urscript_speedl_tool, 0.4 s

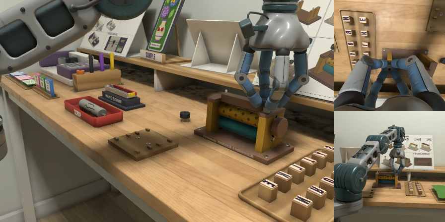R 196 160 551, 0 100 0, 5 0 100, 20, tips 0 -20 156, 20 0 156, 0 19 156, -19 0 156. Base. Camera 280, 0 32 95, 100 -1 0

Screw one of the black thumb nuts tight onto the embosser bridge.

speedl(in_tool([0.000, 0.000, 0.000, -0.01, 0.00, 2.09]), a=5)
rq_move(246)
set_thumb([0.000, 0.000, 0.000])
set_index([0.000, 0.000, 0.000])
set_middle([0.000, 0.000, 0.000])
set_ring([0.000, 0.000, 0.000])
set_base([0.000, 0.000, 0.000])
